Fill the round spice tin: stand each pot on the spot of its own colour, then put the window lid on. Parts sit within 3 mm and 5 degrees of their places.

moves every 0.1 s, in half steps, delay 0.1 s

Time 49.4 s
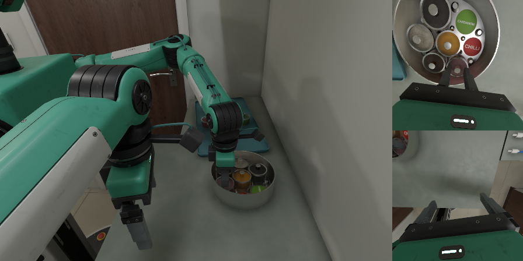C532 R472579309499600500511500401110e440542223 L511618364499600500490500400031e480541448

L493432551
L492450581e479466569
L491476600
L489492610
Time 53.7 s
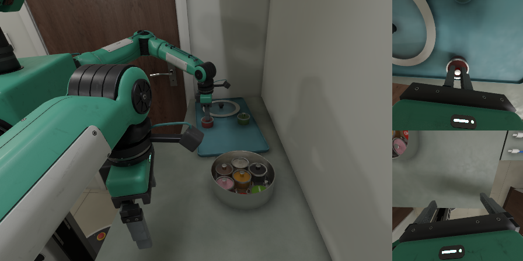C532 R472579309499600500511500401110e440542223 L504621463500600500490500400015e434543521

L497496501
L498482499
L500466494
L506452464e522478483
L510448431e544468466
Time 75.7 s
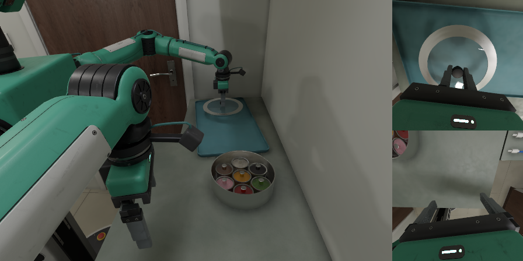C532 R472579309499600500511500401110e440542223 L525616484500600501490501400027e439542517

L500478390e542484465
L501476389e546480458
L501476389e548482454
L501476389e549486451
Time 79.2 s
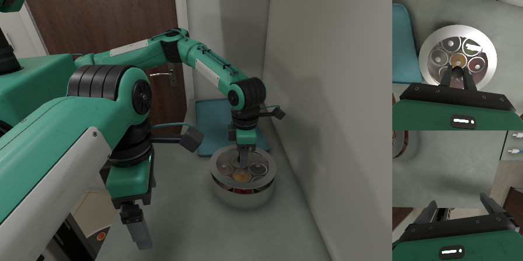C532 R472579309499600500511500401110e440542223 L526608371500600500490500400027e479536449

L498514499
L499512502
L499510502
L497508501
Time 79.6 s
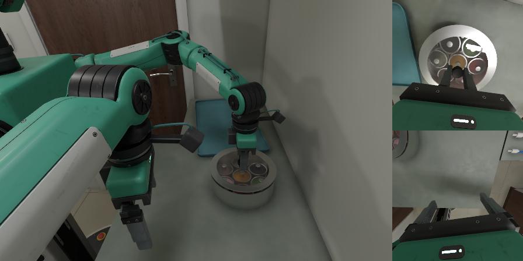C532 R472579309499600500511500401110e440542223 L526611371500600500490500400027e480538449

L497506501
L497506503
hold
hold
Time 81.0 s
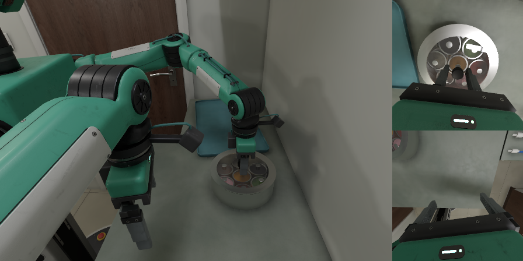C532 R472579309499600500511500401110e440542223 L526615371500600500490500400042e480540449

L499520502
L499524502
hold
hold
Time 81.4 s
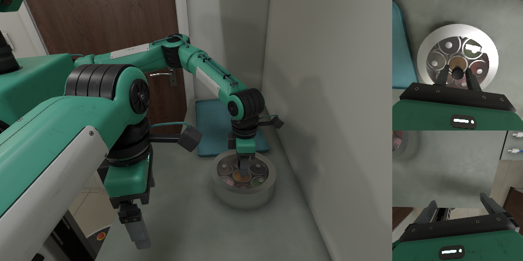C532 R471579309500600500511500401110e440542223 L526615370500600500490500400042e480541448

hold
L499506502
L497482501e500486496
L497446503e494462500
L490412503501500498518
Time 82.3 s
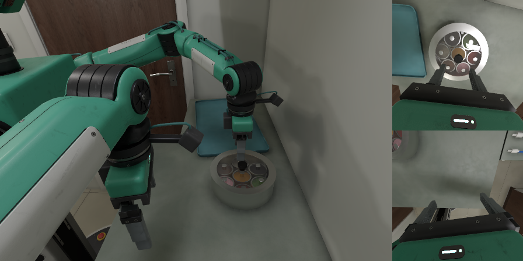C532 R472579309500600500511500401110e440542223 L522596371500600500490500401060e477529451

L455462506
L464476503
L475486503
L483490504
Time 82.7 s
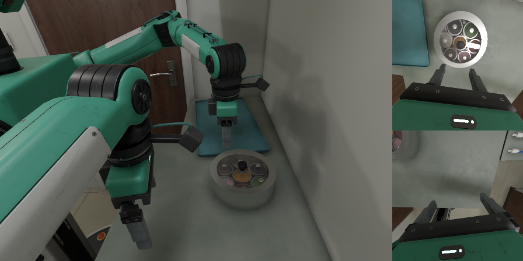C532 R472579309499600500511500401110e440542223 L513587372500600500490500400060e475523455

hold
hold
hold
hold
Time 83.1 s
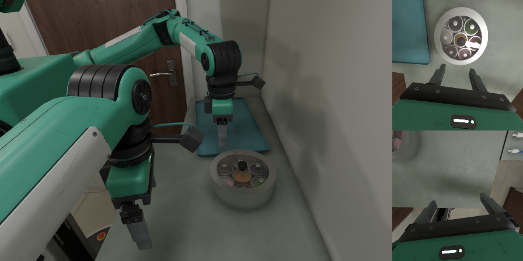C532 R472579309499600500511500401110e440542223 L511586372500600500490500400060e474522456

hold
hold
hold
hold
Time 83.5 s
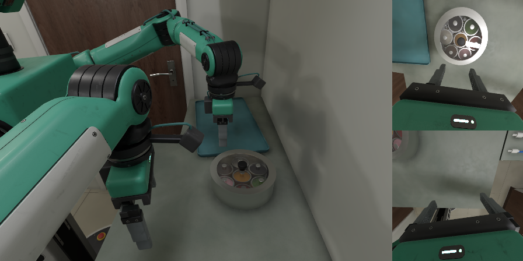C532 R472579309499600500511500401110e440542223 L511586372500600500490500400060e474522456

hold
hold
hold
hold
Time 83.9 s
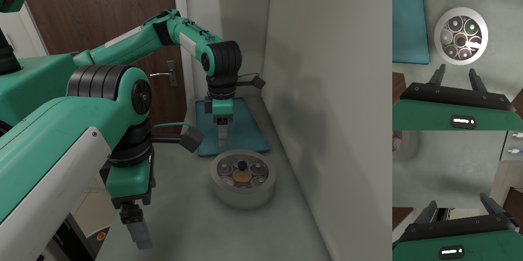C532 R472579309499600500511500401110e440542223 L511586372500600500490500400060e474522456

done
